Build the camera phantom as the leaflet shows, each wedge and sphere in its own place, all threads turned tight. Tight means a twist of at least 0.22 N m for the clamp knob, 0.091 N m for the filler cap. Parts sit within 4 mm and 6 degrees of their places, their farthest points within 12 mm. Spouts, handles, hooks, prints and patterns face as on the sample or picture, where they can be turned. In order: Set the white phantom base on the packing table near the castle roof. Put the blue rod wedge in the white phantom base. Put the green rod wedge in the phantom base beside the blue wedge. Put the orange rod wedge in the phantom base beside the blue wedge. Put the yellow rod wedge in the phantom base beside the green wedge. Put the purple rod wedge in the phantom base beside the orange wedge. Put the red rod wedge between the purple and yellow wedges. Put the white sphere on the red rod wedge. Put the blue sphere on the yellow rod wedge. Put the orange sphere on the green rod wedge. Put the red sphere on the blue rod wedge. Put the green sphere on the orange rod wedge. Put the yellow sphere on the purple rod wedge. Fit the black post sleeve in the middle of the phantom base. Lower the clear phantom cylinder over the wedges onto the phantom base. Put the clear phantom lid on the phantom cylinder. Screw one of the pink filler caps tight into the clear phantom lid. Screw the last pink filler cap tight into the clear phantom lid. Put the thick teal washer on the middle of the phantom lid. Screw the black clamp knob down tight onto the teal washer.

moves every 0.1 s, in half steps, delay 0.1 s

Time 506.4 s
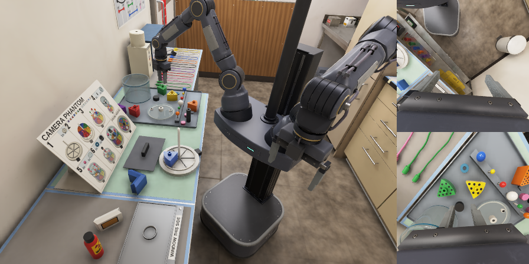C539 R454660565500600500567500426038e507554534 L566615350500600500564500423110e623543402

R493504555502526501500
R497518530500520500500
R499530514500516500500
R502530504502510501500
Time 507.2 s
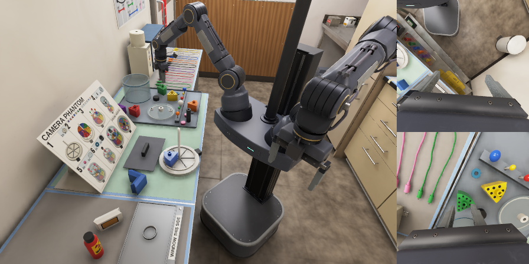C539 R452668579500600500545500411038e500562540 L566615350500600500564500423110e623543402

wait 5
R503498500
hold
hold
R504506498500500500489
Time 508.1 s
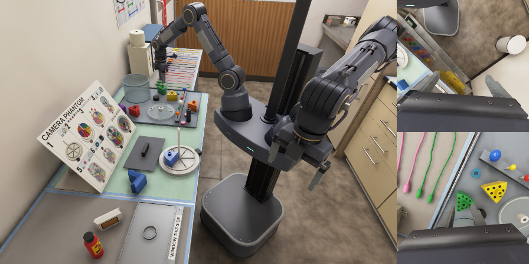C539 R451668579500600500545500411038e500562540 L566615350500600500564500423110e623543402

R502516497
R502528497
R502536497
R502532497
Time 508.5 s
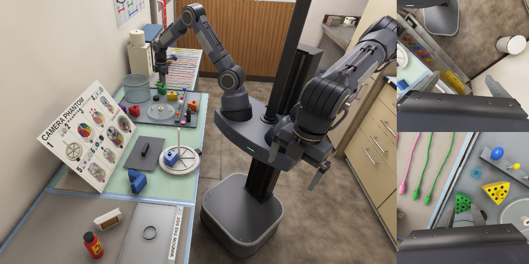C539 R452673578500600500545500411038e499563540 L566615350500600500564500423110e623543402

R503520500
R503510500
R503502500500498500500
hold
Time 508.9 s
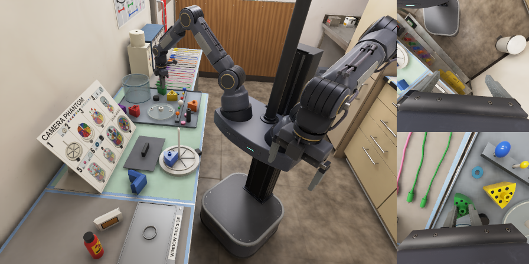C539 R452677578500600500545500411027e497565541 L566615350500600500564500423110e623543402

R503498500500500500473
R503498500
R503498500
hold
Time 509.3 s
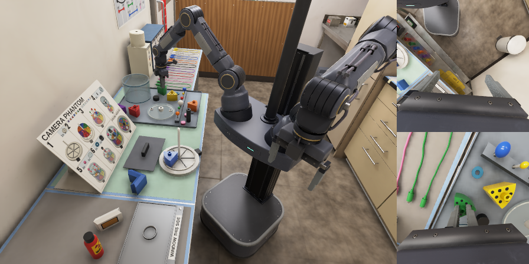C539 R452677578500600500546500411015e496565541 L566615350500600500564500423110e623543402

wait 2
R503488500
R503474500500498500500
R503452500502486501500
R502436497500472503500
R505438484500464500500
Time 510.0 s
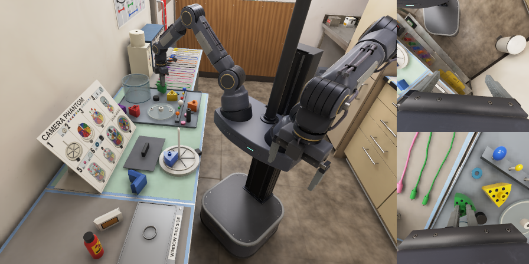C539 R452672578500600501550500413015e499563540 L566615350500600500564500423110e623543402

R509452469500462500500
R511470443500458500500
R515484421500456500500
R521488397500446500500
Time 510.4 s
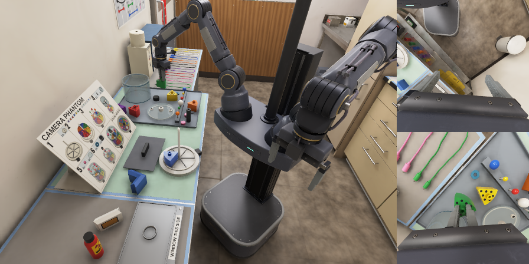C539 R453661568500600501576501435015e508554535 L566615350500600500564500423110e623543402

R526490381498438499500
R526490374498436499500
R525490373500436500500
R524488370500434500500
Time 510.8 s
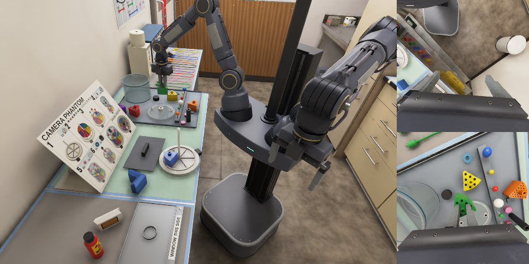C539 R457660546500600500595500469015e514549531 L566615350500600500564500423110e623543402

R526488374498436499500
R526490374498436499500
R523490374500436500500
R525490373500434500500
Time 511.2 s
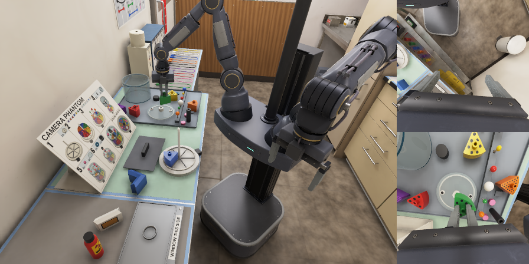C539 R462658517500600501598500519015e519546528 L566615350500600500564500423110e623543402

R526490374498434499500
R526490374497436500500
R526490371497434500500
R525490373498434499500
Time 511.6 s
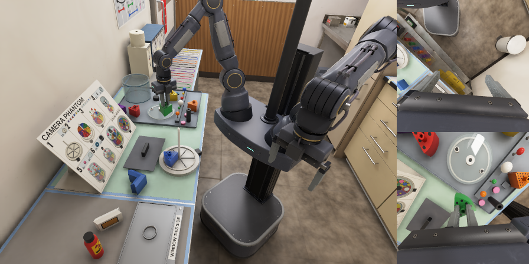C539 R467656486500600501573500569015e513548523 L566615350500600500564500423110e623543402

R525488373498436499500
R525490373500436500500
R525490375500436500500e439530448
R522490389498442499500
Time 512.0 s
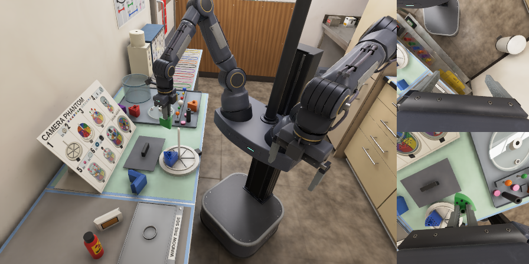C539 R472654457500600501531499595015e500553513 L566615350500600500564500423110e623543402

R520492402497448500500
R516494424499460502500
R511500446500470500500
R506514469498476499500
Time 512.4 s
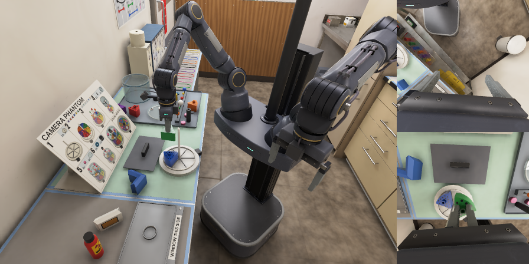C539 R475652439500600501498499600015e494557505 L566615350500600500564500423110e623543402

R503528490497480500500
R503530500
R502524501500498500500
R502512501
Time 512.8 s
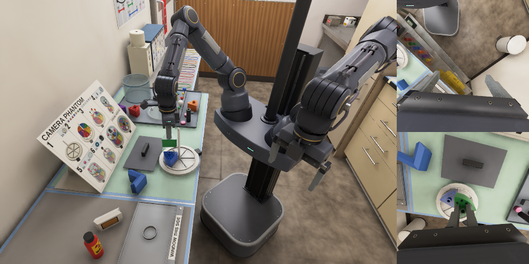C539 R476658434500600500484500599015e490560501 L566615350500600500564500423110e623543402

R499504502
R500500503
hold
hold
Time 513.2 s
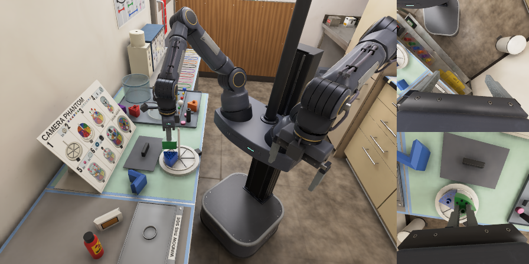C539 R476660434500600500484500599015e489561500 L566615350500600500564500423110e623543402

hold
hold
R500498503
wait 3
R503508502500498500500
R506522502
R503538502
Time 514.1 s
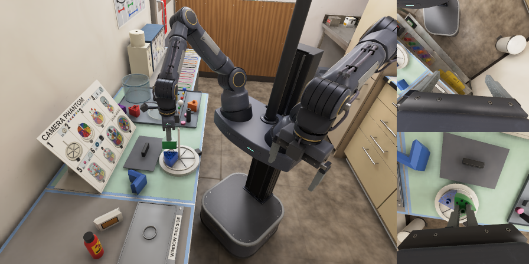C539 R476660434500600500484500599015e489561500 L566615350500600500564500423110e623543402

R502546501
R502542501
R503532502
R502524501
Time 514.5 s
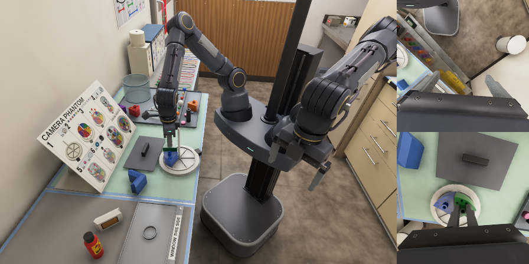C539 R476670434500600500483500599015e486565497 L566615350500600500564500423110e623543402

R502516501
hold
hold
hold
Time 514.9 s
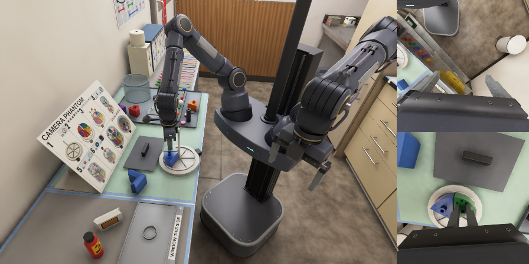C539 R476673434500600500483500599015e485566496 L566616350500600500564500423110e623543402

hold
R500502503500500500511
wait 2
R502500501
hold
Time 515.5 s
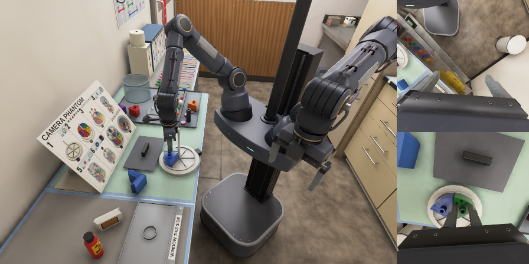C539 R476674434500600500483500599026e484566496 L566616350500600500564500423110e623543402

hold
R502490501
R502480501
R502476501500508500500
R502472501500518500500
R502460501500532500500
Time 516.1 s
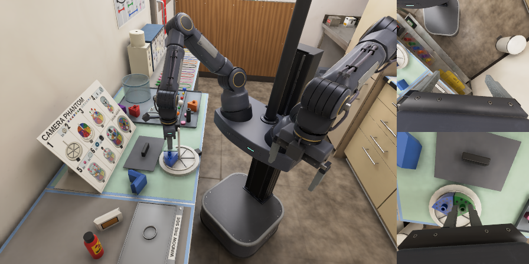C539 R476670434500600500487500599026e487564497 L566615350500600500564500423110e623543402

R502446501500548500500
R500430500499566502500
R500418500499578502500
R502414504500584500500
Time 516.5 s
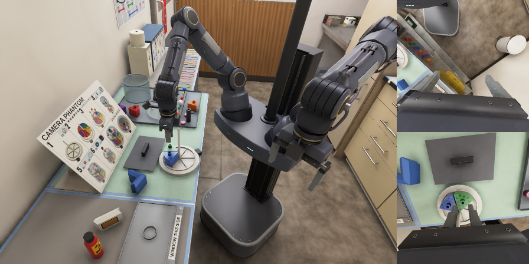C539 R476657434500600500528500596026e494557500 L566615350500600500564500423110e623543402

R503414510501588498500
R505424519501586498500
R508436529500586500512
R511446541500588500500
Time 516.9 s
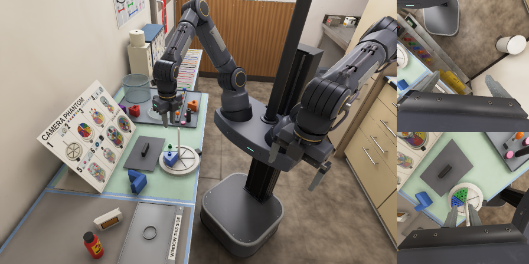C539 R477641436500600500576500565026e502551504 L566616350500600500564500423110e623543402

R514456551500590500500
R515470562500590500500
R518482572500586500500
R521490581501586498500
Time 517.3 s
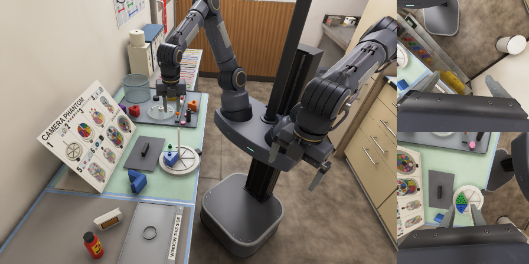C539 R479632447500600500600500503038e513546513 L566615350500600500564500423110e623543402

R522496590501588498500
R522498590500586500500
R523498591500588500500
R523500591500588500500
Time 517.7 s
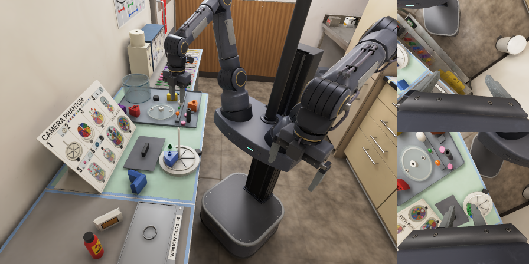C539 R484630465500600500581500441038e526543525 L566615350500600500564500423110e623543402

R522500593501590498500
R522500593501590498500
R523498591502588501500
R523498591502588501500e585508517
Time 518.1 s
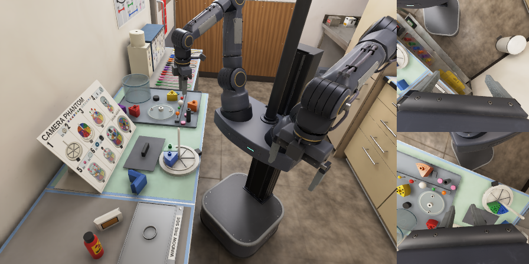C539 R489631485500600499527499404038e542544536 L566615350500600500564500423110e623543402

R523498591501586498500
R523500591501586498500
R522500590500586500500
R522500590500588500500
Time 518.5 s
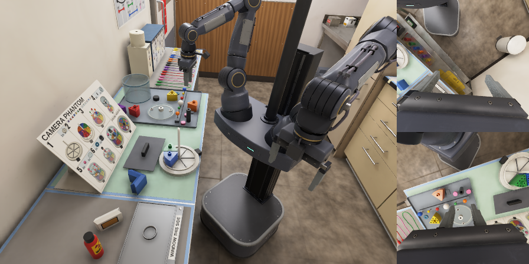C539 R495631507500600500454500411038e565546536 L566615350500600500564500423110e623543402

R522502587500586500500
R519510580503586500500
R516520571503588500500
R512534557500588500500
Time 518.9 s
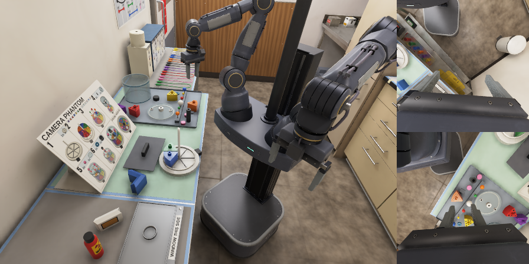C539 R499632523500600500413500451038e572546530 L566615350500600500564500423110e623543402

R510548546500588500500
R507562530500588500500
R505572516502586501500
R502580507502584501500
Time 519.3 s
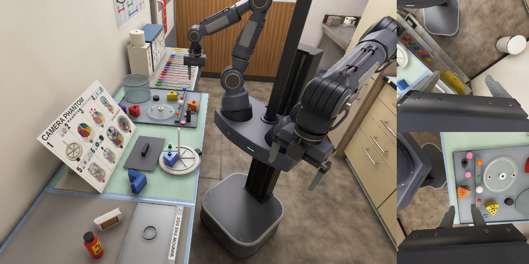C539 R501642533500600499401500516038e567543522 L566615350500600500564500423110e623543402

R500580503500578500500
R500570503500568500500
R502554501500554500500
R501538498502536501500
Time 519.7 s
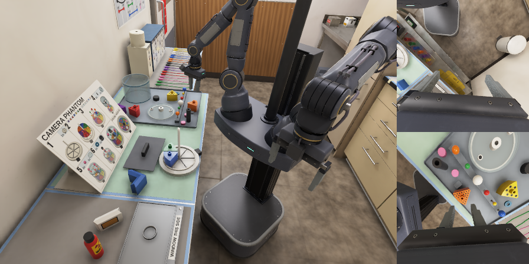C539 R502660534500600500430500572038e546540521 L566615350500600500564500423110e623543402

R500526500502520501500
R502520501
R502518501
R502512501
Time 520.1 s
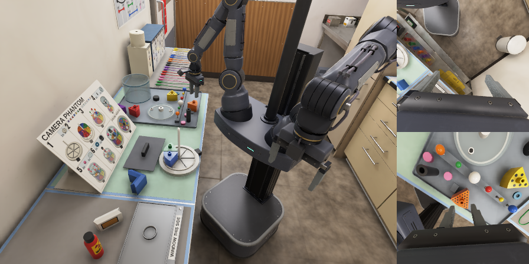C539 R502666534500600500441500581038e541540523 L566615350500600500564500423110e623543402

R502506501
hold
hold
R501506498500502500489
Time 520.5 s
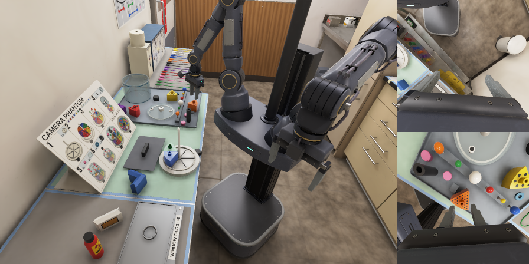C539 R502668534500600500441500581038e539541524 L566615350500600500564500423110e623543402

R500516497500504500500
R500530497498506499500
R501538496499506502500
R501532498
